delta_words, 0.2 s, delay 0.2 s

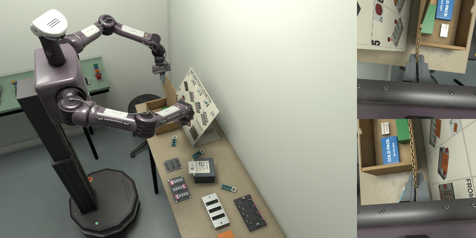R 5 1223 1087, -16 82 55, 96 0 29, 2. L -100 1188 1384, 14 93 -34, -93 0 -38, 2. Base. Camera 2236, 0 75 67, 100 0 0

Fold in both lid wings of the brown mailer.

R left 18 up 1 near 4 cw 16 close 1 L left 13 down 1 near 7 ccw 16 close 2 B500500500
